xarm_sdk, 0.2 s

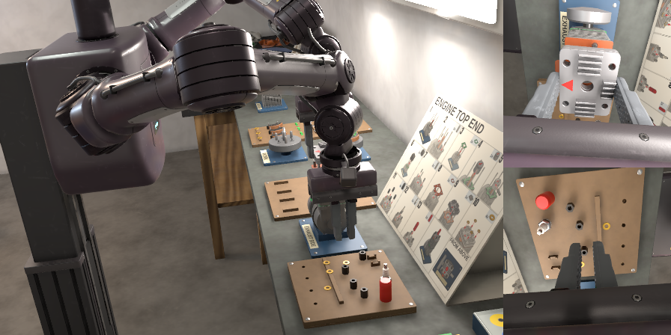R 459 -226 128, 0 0 -100, -100 -1 0, 12. L 478 3 199, 0 0 -100, 100 1 0, 57. Base. Camera 278 -1108 630, 3 93 -38, 99 -8 -11
right.set_servo_cartesian([459.0, -225.7, 127.7, 179.9, 0.0, -89.6])
right.set_gripper_position(96)
left.set_servo_cartesian([477.9, 2.6, 198.7, 179.9, 0.2, 90.5])
left.set_gripper_position(442)
base.move(0.0, 0.0, 0.0)

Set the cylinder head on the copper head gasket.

right.set_servo_cartesian([458.6, -225.7, 127.8, 180.0, 0.1, -89.6])
left.set_servo_cartesian([476.9, 2.2, 196.1, 179.9, 0.2, 90.5])
left.set_gripper_position(365)
base.move(0.0, 0.2, 0.0)
